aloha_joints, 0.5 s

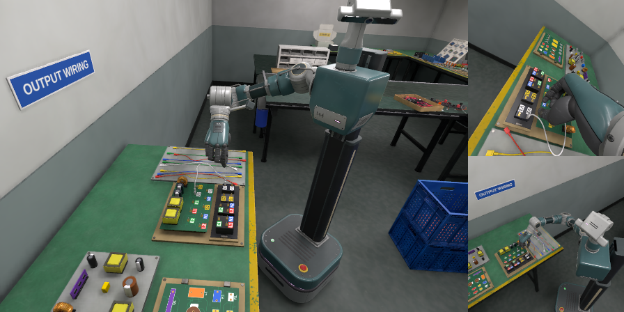R joints 50 51 -42 115 73 -72 10, 508 -98 947, -5 13 -99, 73 68 5, 5, tips 15 33 125, 16 60 125, 5 47 101, -11 45 96, -23 44 87. Torso joints 653. Base. Camera 942 457 1425, -55 -64 -54, -78 62 5
[0.871, 0.882, -0.741, 2.001, 1.282, -1.255, 0.173, 0.06, 0.015, 0.033, 0.125, 0.016, 0.060, 0.125, 0.005, 0.047, 0.101, -0.011, 0.045, 0.096, -0.023, 0.044, 0.087, 0.653, 0.000, 0.000, 0.000]

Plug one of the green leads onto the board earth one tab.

[0.978, 0.974, -0.690, 1.886, 1.452, -1.352, -0.062, 0.06, 0.015, 0.033, 0.124, 0.016, 0.060, 0.125, 0.005, 0.049, 0.110, -0.011, 0.048, 0.104, -0.023, 0.047, 0.095, 0.653, 0.000, 0.000, 0.000]
